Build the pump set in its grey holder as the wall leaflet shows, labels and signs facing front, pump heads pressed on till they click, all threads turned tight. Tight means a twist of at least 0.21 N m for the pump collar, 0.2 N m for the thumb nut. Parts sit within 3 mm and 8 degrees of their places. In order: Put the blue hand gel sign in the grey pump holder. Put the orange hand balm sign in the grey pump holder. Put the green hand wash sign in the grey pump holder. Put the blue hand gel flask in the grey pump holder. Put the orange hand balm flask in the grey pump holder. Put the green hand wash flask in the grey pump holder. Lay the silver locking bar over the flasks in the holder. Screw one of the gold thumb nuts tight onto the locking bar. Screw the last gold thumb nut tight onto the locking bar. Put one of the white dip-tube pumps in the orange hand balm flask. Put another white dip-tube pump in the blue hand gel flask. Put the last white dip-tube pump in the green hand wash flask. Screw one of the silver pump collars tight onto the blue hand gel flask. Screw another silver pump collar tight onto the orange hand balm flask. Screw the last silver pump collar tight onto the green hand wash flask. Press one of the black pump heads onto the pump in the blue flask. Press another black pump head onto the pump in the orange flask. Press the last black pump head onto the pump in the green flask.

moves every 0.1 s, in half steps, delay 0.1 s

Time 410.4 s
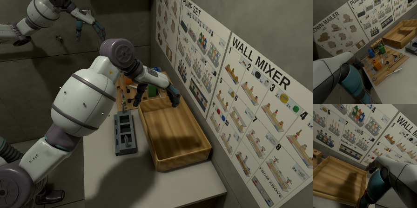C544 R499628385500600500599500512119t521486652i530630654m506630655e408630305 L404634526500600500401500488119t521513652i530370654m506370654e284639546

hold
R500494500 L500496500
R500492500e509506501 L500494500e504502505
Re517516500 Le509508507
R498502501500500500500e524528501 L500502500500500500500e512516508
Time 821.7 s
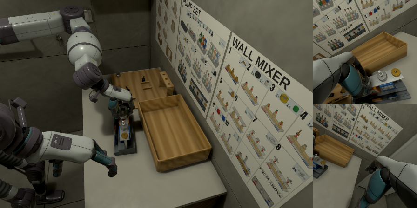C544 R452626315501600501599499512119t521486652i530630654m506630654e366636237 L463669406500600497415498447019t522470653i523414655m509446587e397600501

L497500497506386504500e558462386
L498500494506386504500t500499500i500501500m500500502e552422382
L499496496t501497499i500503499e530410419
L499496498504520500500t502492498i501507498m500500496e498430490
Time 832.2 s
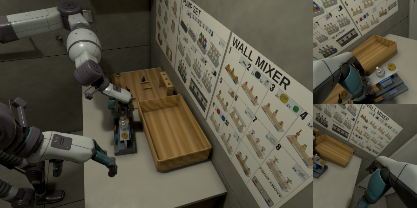C544 R452626315501600501599499512119t521486652i530630654m506630654e366636237 L463669406500600497406499465019t522470654i523414655m509446587e396596503

L497504499506386504500e560484387
L497500497506386504500t499494500i500505500e555436379
L497496497506400504500t501497499i500503499e541408387
L497496497505474502500t502493498i501507498m500500497e513420447
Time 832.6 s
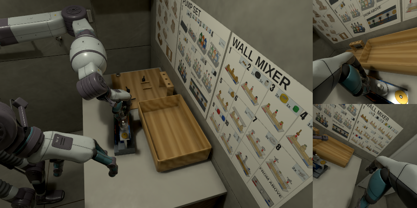C544 R452626315501600501599499512119t521486652i530630654m506630654e366636237 L463670406501600497452498413015t521466654i523416655m509446593e405592487

L496498501505556502500t502489497i502513497m500501496e485444521
L495500504503604501500t501490497
L496498506500616500500i502514497m500500496
L497500503498616501500m500500496
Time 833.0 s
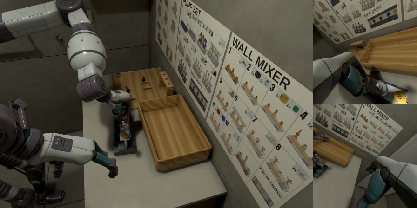C544 R452626314501600501599499512119t521486652i530630654m506630654e366636237 L463670405500600500429500430012t522464653i523417655m509446589e401579491

L498498501497616499500t500489498m500500496e439498606
L500498500496612500500i501512497m500500496e438496598
L501498502496606500500
L501496502496594500500t500489497m500500496e454498562
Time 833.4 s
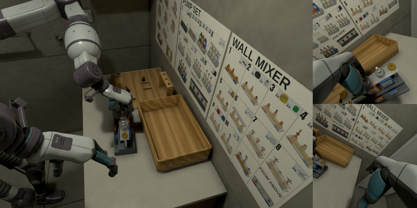C544 R452626315501600501599499512119t521486652i530630654m506630654e366637237 L462670405499600502400499502012t522465653i523418655m509446584e390578509

L501496502496580500500
L502496499496570500500t500488497m500499497e476488527
L502498499496566500500
L504496499496560500500
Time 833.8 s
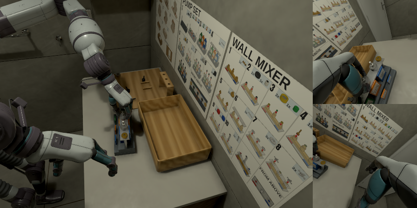C544 R452626315501600501599499512119t521486652i530630654m506630654e366636237 L462670406499600502413498550013t522465653i523418655m509446581e386577514

L504496500496554500500m500499498e496506506
L504496500496554500500e497534510
L504494499496544500500t500491498i501507498m500500499e499558513
L504496499496508501500t499497499i500502499m500501501
